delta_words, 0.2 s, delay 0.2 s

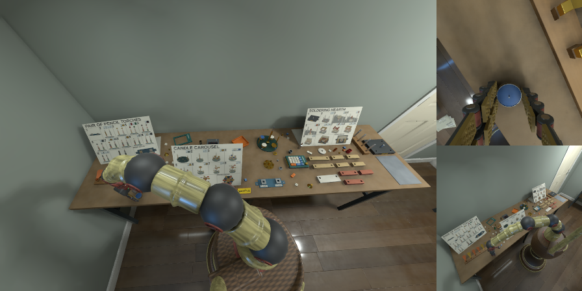R -497 909 313, 1 100 0, 40 0 92, 37. Base. Camera 937, 1 79 61, 100 -1 0

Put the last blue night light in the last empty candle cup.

R left 1 up 5 close 6 B500500500
